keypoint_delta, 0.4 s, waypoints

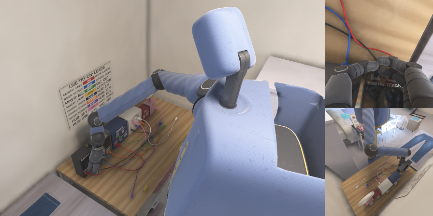R -345 1198 908, -12 99 -8, -34 -12 -93, 0, tips 0 -12 159, 15 4 159, -15 10 161. Base. Camera 1234, 3 61 79, 100 -4 0

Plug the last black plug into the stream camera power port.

R490499506500500504497499495t500505497i500498499m500494497 B500500500
